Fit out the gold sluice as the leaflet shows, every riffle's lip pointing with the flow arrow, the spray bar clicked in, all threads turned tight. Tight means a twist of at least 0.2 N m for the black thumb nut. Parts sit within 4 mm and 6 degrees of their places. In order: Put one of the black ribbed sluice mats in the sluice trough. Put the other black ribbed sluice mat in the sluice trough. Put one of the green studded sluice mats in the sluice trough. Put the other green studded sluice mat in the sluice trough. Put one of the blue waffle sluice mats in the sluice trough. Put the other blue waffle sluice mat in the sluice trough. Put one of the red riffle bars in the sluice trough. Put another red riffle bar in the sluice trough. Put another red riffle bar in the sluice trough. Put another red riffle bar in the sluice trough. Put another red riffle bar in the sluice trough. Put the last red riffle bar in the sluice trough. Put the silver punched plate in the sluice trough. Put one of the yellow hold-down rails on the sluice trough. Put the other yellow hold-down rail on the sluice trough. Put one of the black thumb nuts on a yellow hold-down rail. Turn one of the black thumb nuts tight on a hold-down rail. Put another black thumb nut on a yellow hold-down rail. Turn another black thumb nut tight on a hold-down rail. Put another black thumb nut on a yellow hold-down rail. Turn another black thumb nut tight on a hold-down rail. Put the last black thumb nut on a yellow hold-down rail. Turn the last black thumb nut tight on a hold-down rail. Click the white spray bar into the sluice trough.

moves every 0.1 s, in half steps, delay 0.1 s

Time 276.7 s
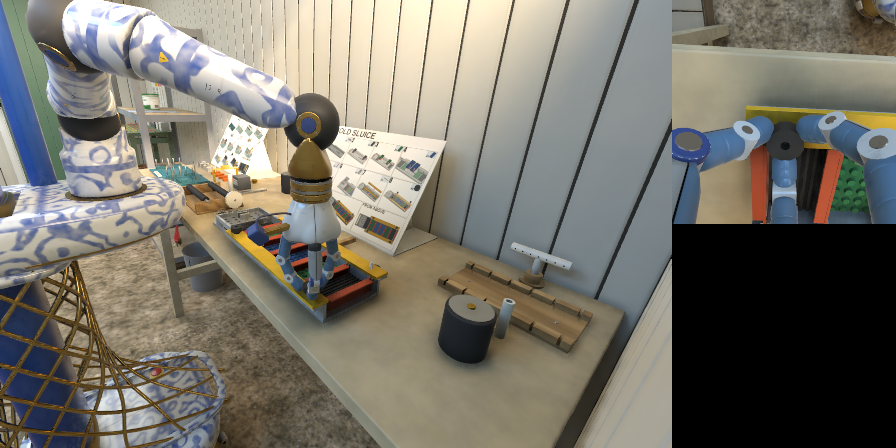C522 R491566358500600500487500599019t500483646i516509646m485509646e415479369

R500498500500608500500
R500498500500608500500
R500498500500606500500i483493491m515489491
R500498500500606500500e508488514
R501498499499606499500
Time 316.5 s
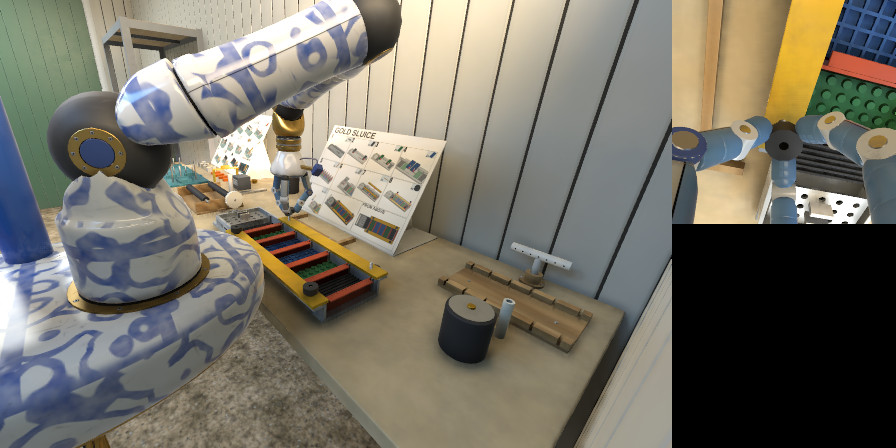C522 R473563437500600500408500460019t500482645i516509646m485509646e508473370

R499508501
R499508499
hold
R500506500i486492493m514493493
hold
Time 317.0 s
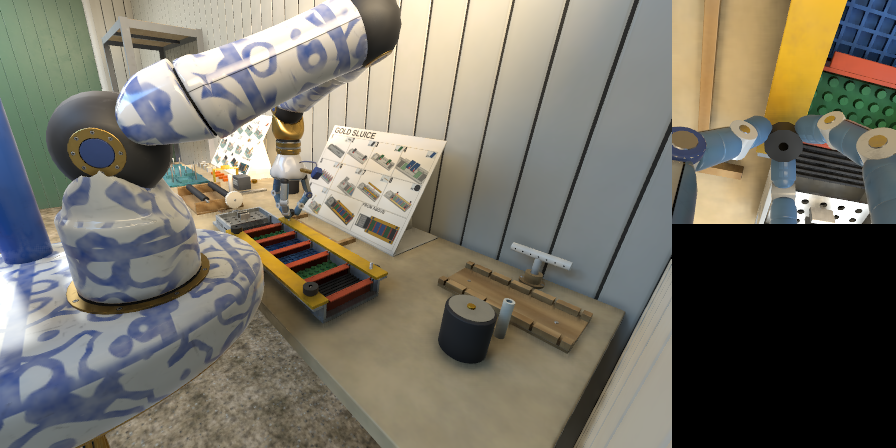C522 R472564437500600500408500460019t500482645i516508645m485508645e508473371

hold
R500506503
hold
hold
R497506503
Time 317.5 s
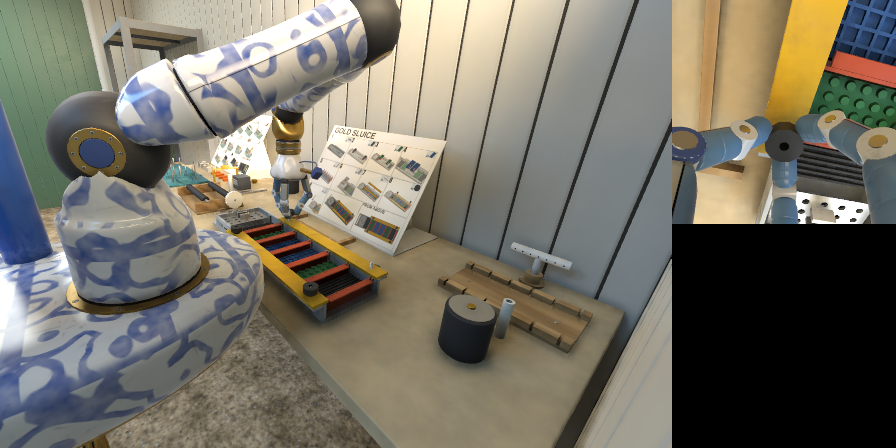C522 R472564438500600500408500460019t500482645i516508646m485509645e508474371

hold
R496506501
R496506498
R500500497
R502498496
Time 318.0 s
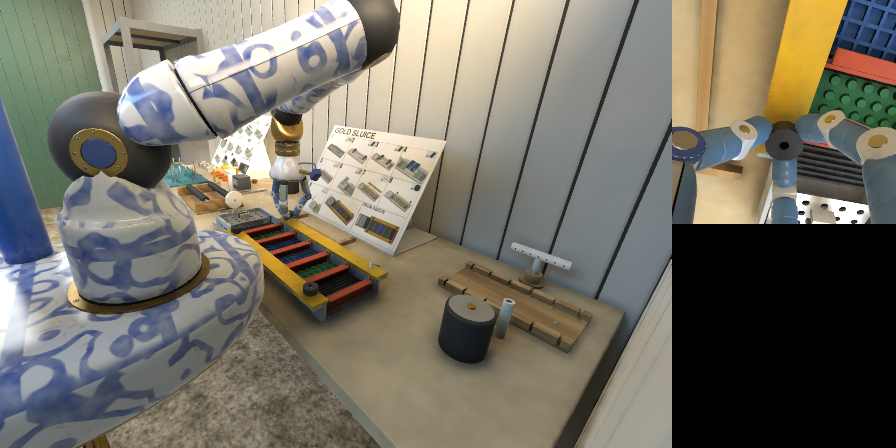C522 R472565438500600500408500460020t500482645i516508646m485509645e507474372

hold
R503498497
R504500499
R503500500
R501500501
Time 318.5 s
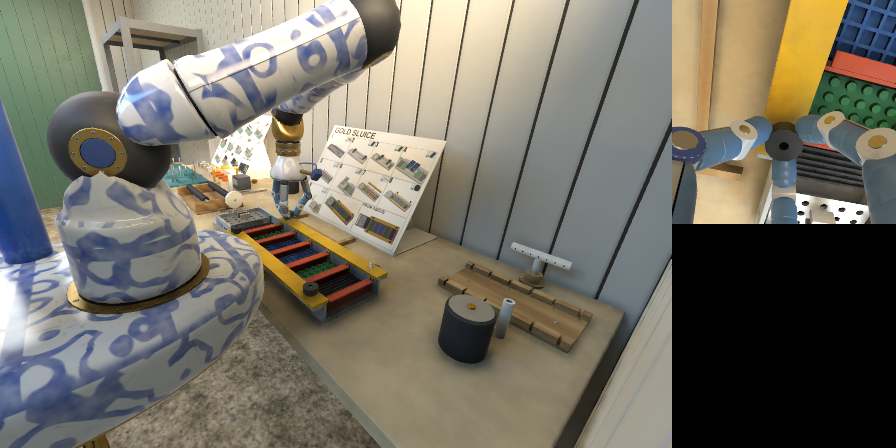C522 R472565438500600500408500460020t500482645i516509646m485509646e508474371

hold
R499502499
R499502499
hold
hold
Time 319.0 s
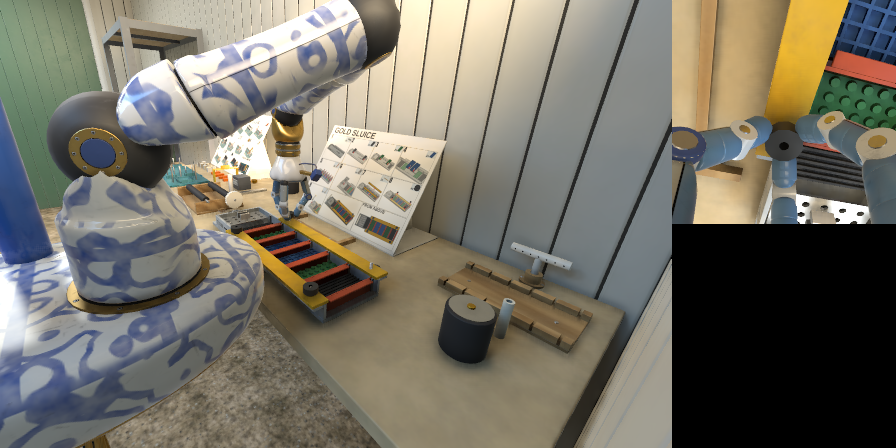C522 R472565438500600500408500460020t500482645i516508646m485509646e508474371

R500504500e506510500
R500508500
hold
R500504497
hold
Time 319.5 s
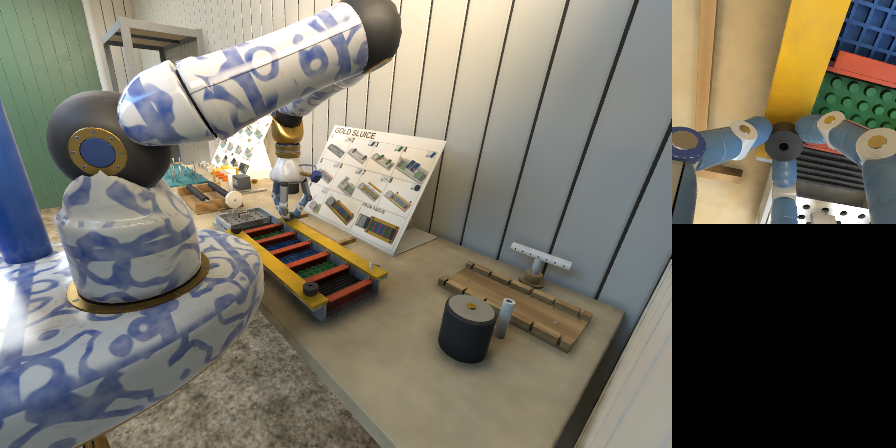C522 R472566438500600500408500460019t500482645i516508646m485509646e508475372

hold
R501504499500548500500
R501502499500596500500t500512495i486493493m513491493
R501502499500612500500e481472504
R501502499499614501500
R500502500499618501500
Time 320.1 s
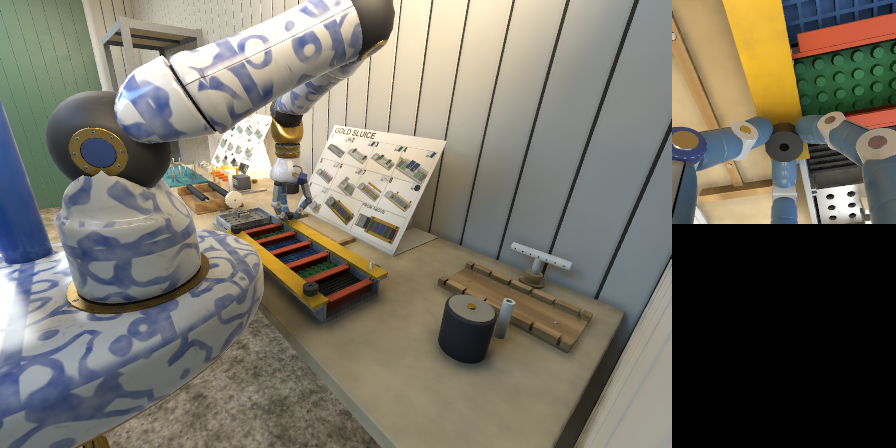C522 R472566438500600500401500514019t500483645i515509646m484509646e505471372

R500502500500618500500e476468506
R500502500500616500500
R500502500501616501500
R503500500501616501500e470468506
R503500500500616500500
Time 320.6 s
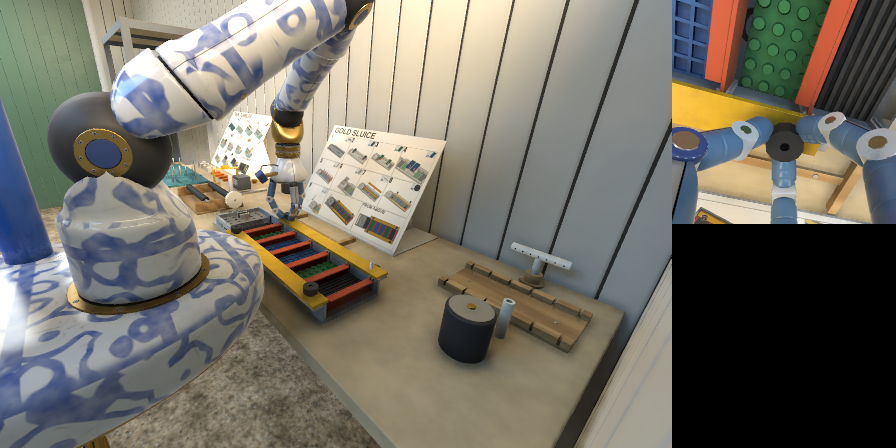C522 R472566438500600500466500594019t500483645i516509646m484509646e498461374

R501500501500616500500e467472511
R501500501500618500500
R503500500501616501500
R501500501501614501500
R503500500500616500500e466478510
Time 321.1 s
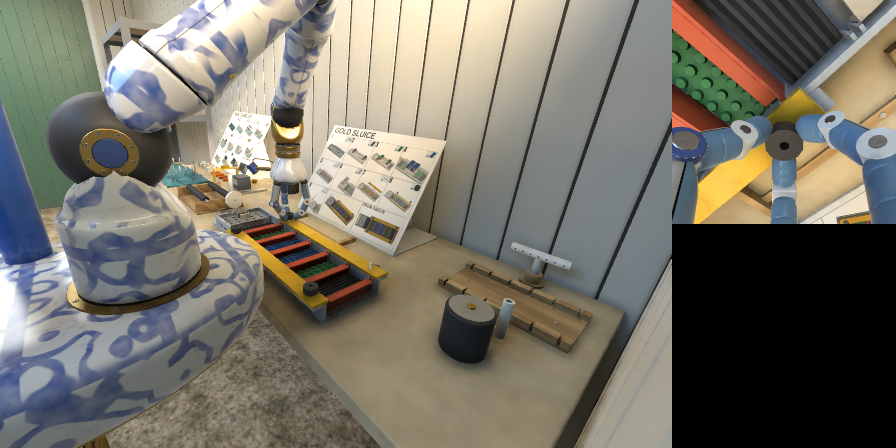C522 R472566438500600500568500573020t500482646i516509646m485509646e488453377

R503500500500614500500
R503500500500614500500
R503498500500616500500
R503498500500614500500e466484510
R503498500501614499500
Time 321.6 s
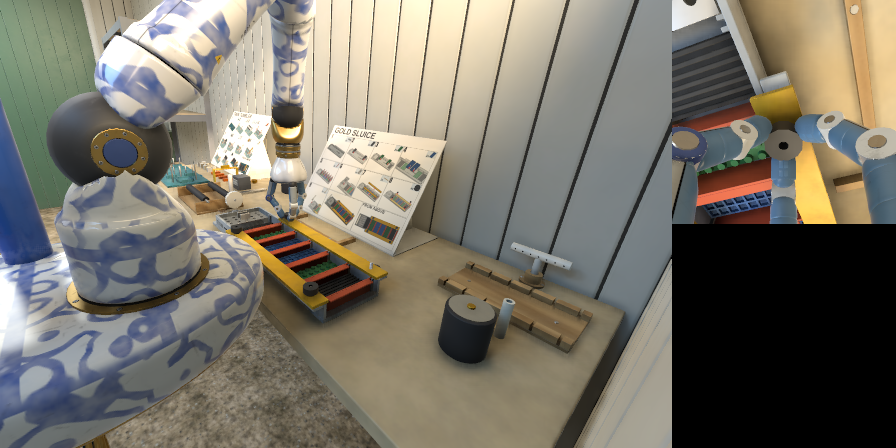C522 R472566438500600500597500474020t500482646i516508646m485508646e478448380

R503498500501616499500
R503498500500614500500i487494493m514493493
R503498500500614500500e438486522
R503498500500606500500e421484527
R503496500501568499500
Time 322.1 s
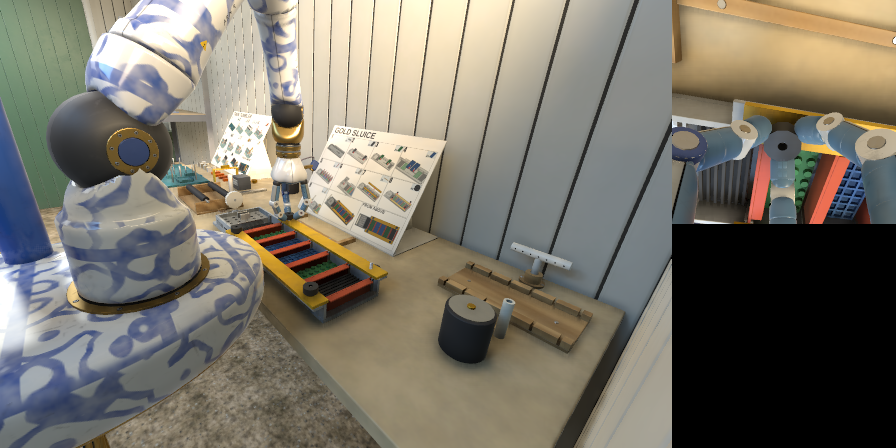C522 R472566438499600500523500403020t500482646i515509646m484508646e466444384

hold
R503498500
R503498500499500499500t500512494m516492492
hold
hold
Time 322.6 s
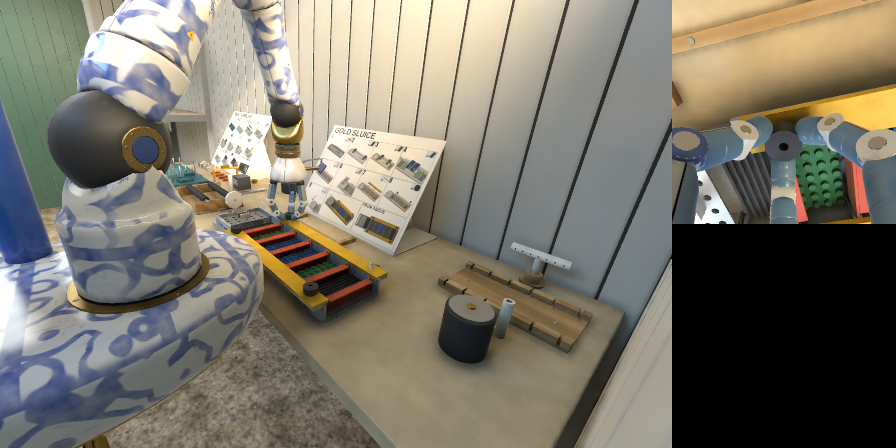C522 R472566438500600500492500400020t500482646i515509646m484509646e459443386

Rt500509495i491494495m512494494
Rt500503499i497498499m504498499
Rt500499500i501500500m499500500
Rt500499500i501501500m499500500
Rt500498500i502501500m499501500
Rt500498500i502501500m499501500
Rt500497500i503502500m499502499
Rt500498500
hold
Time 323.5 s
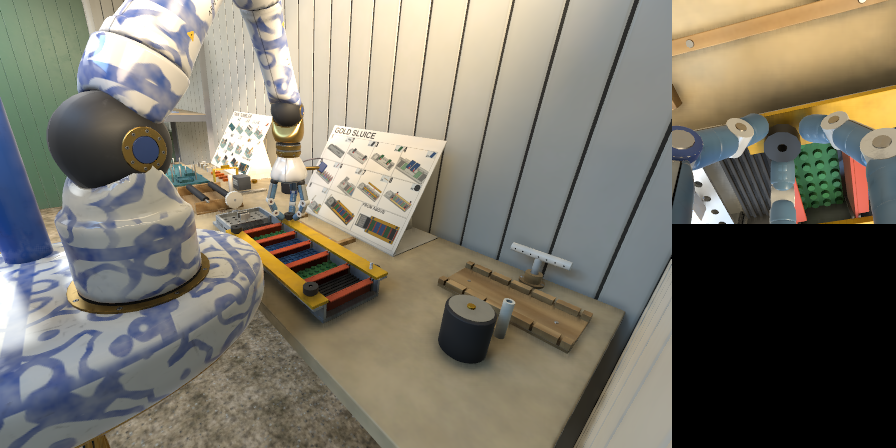C522 R472566438500600500492500400027t500479646i518511646m480511647e459443386

Rm499501500
R500500500500492500500t500499500i501500500
R500500500500454500500i502500500e497500500
R500500500500414500500t500498500
R500498500500396500500
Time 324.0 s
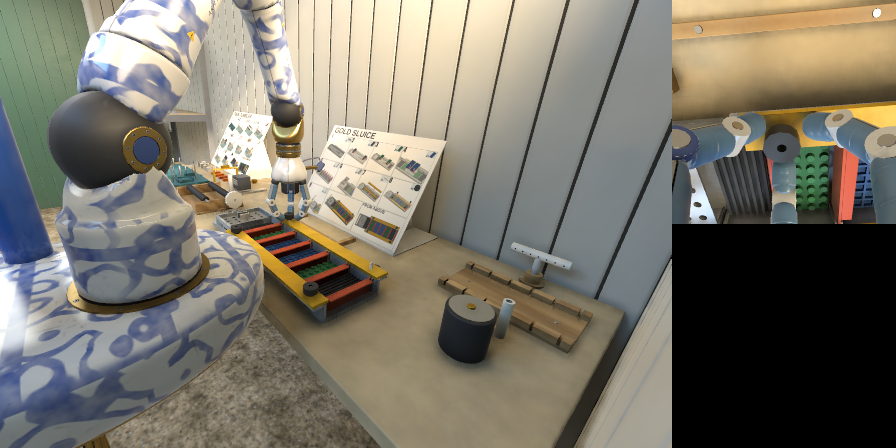C522 R472566438500600500516500401031t500477646i520512646m479512647e459443386

R500498500500392500500
R500500500500390500500
R499500499500390500500
R500500500500392500500
R500500500500392500500e536510489
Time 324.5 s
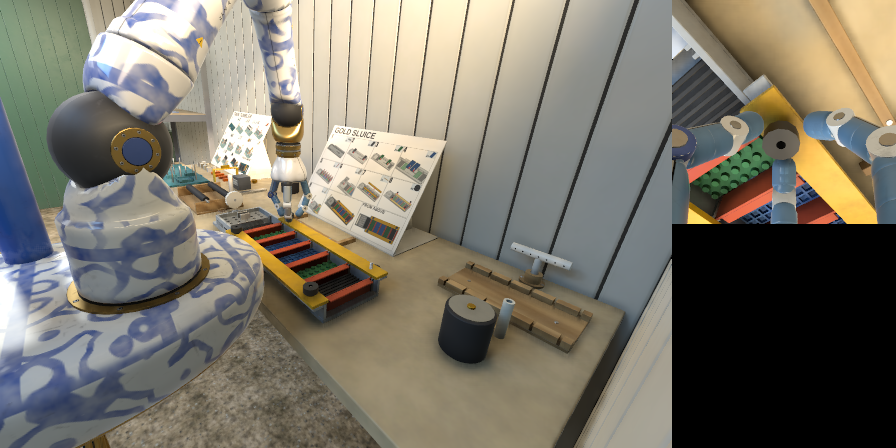C522 R472566438500600500593500463032t500475646i521512646m479512647e466444383

R500500500499392499500
R501500499499392499500
R500500500500392500500
R500500500500394500500e540514487
R500500500500392500500
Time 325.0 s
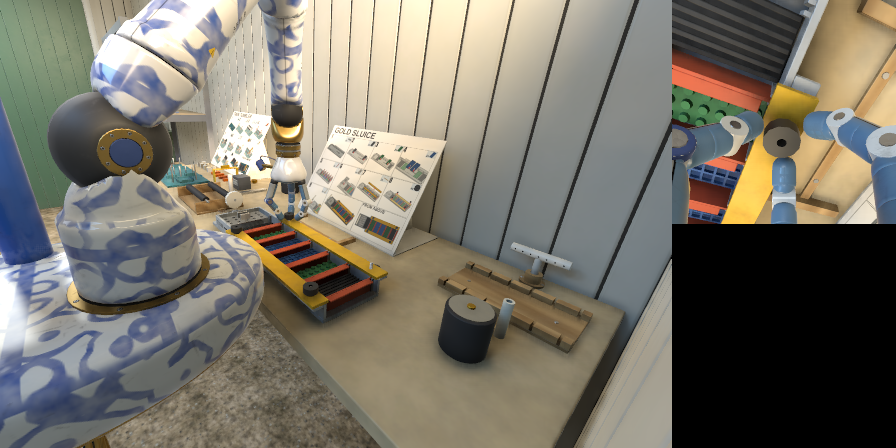C522 R472566438500600500580500560032t500475646i521512646m479512647e474446381

R500500500500392500500
R499500499500392500500
R500500500499392499500
R500500500499392499500e540526490
R499500501500392500500
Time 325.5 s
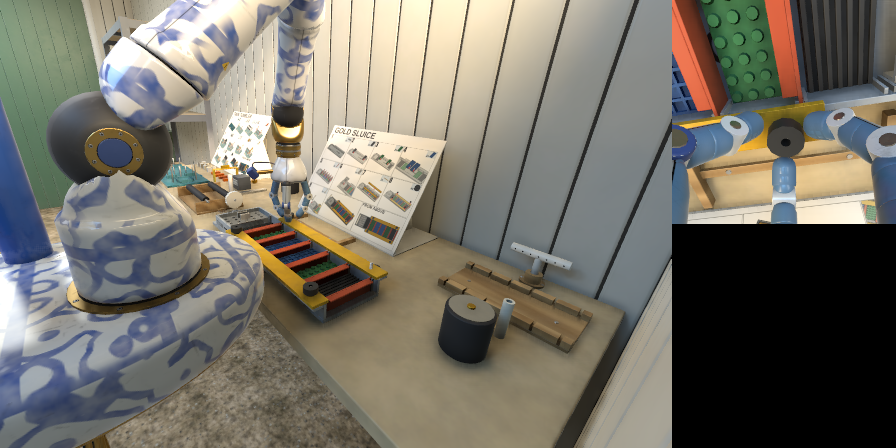C522 R472566438500600500490500600032t500475646i521512646m479512647e484450378

R500500500500392500500
R499500499499392499500
R499500499499392499500e536530491
R500500500500392500500
R501500499500394500500
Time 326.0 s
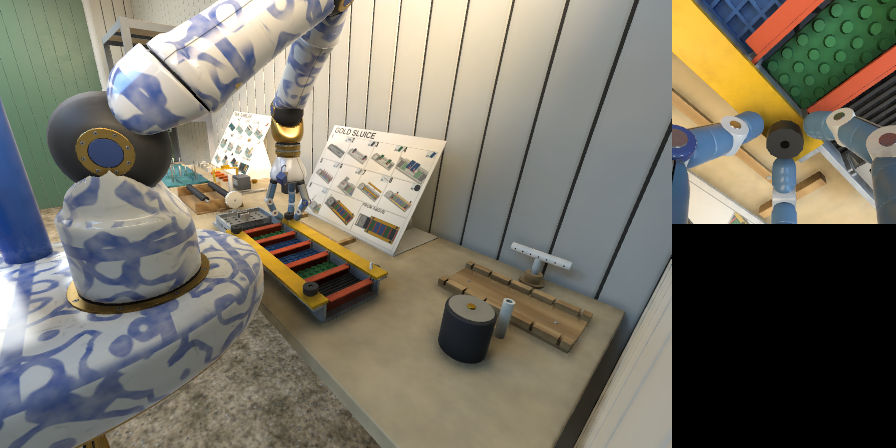C522 R472566438500600500410500543032t500475646i521512646m479512647e494458375

R500500500500392500500
R499500501500390500500e530534494
R500502500500392500500
R499502499501392499500e526534492
R499500499501398499500t500502500i499499500m502499500
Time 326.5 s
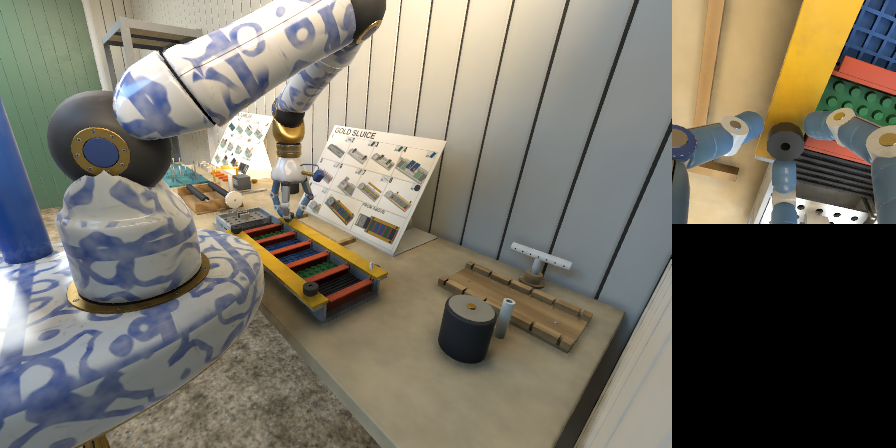C522 R472566438500600500416500446032t500475646i521512646m479512647e502466373

R501498499500438500500t500507500i497498500m504497500
R500500500500478500500t500506501
Ri497498501m504497500
Ri497498500m501500500
Rt500500499i496498501
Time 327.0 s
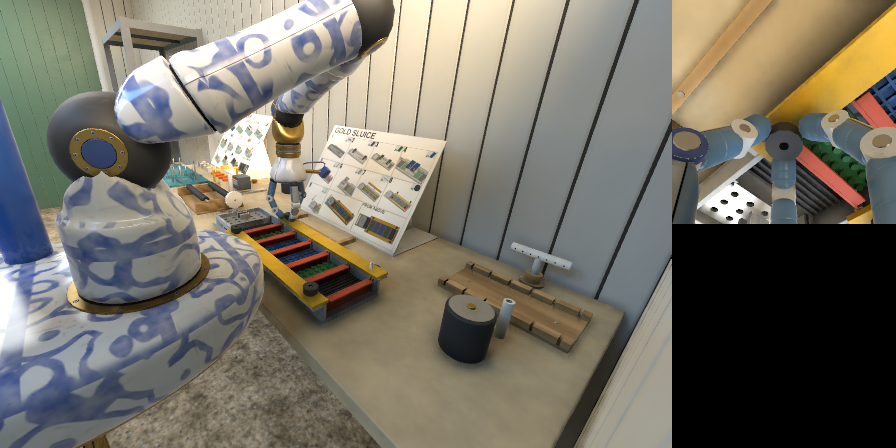C522 R472566438500600500443500418024t500481647i518510647m482510647e505470372

Rt500503499i497499499m504498499
Rt500507497i494497496m509495496
Rt500510496i490494494m512493494
Rt500510496m512492494
Ri490494495
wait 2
R500498500500546500500
R500498500500592500500e483476505
R500500500500606500500t500510496i489494495m512492494
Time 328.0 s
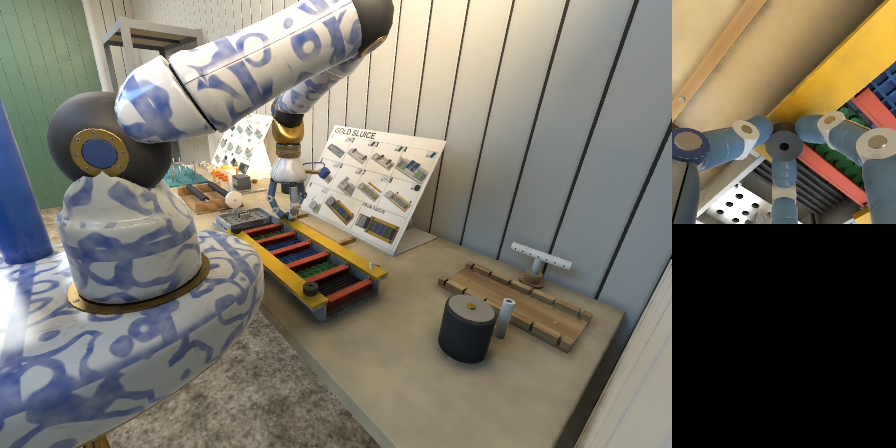C522 R472566438500600500432500427020t500483646i516509646m484510646e504469372

R500498500499608501500t500511495i487494494m513491493
R500498500499608501500t500512494i485493492m515489491
R500498500500608500500t500513494i484492492e473472506
R500498500500608500500
R500498500500610500500i484492491
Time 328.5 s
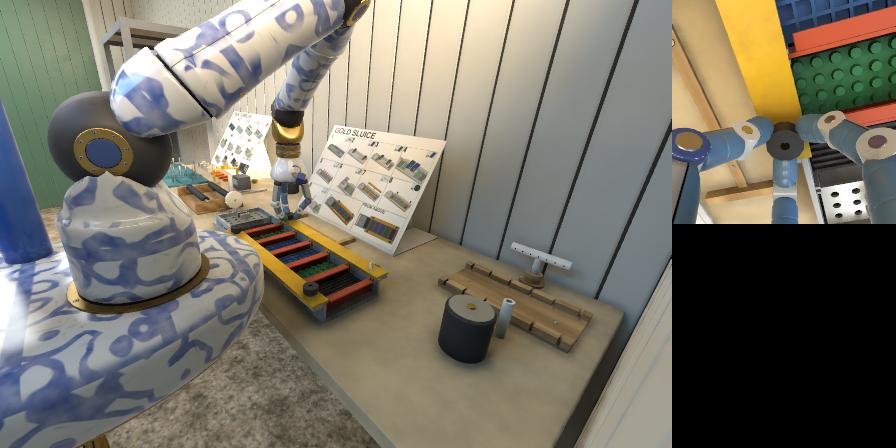C522 R472566438500600500402500519020t500483646i516509646m485510646e497461374

R500498500500608500500
R501498501501608501500e470474509
R501498501501610501500
R501498501500608500500
R501498501500608500500
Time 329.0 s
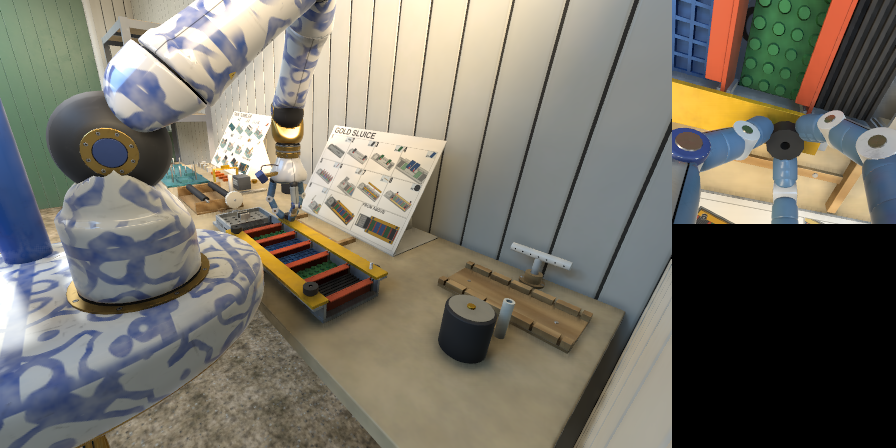C522 R472566438500600500466500594019t500483646i516508646m485510646e488453377

R501498501501608501500e469482507
R501498501501608501500
R501498501500610500500i484494492m514489492
R501498501500608500500
R501498501500608500500e470486509
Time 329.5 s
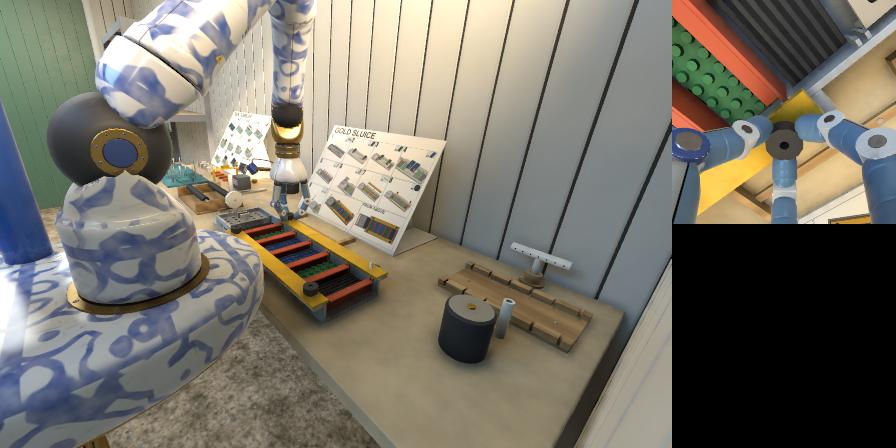C522 R472566438500600500563500578019t500483647i516508646m485509646e478448380

R503498500500608500500
R503498500500608500500
R503498500500608500500
R503498500501608499500
R501498499501608499500
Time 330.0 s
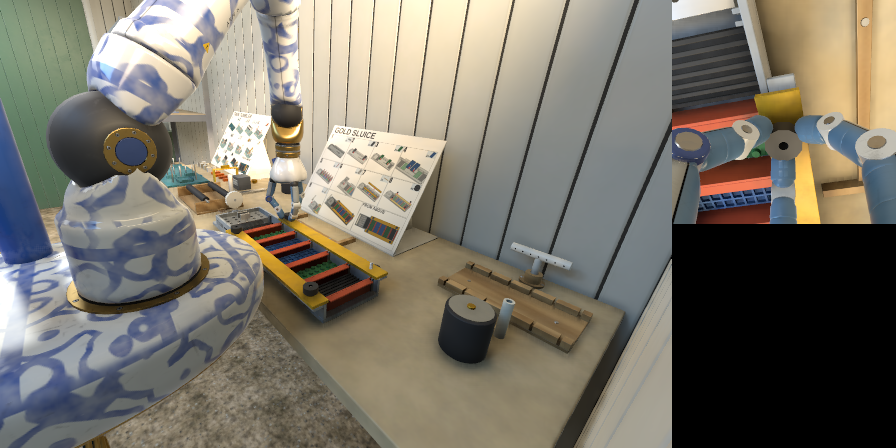C522 R472566438499600500599500487019t500482647i515509646m484509646e469445383

R501498499500608500500e473494506
R501498499500610500500
R501498499500608500500
R500498500500608500500
R500498500500600500500e450496517
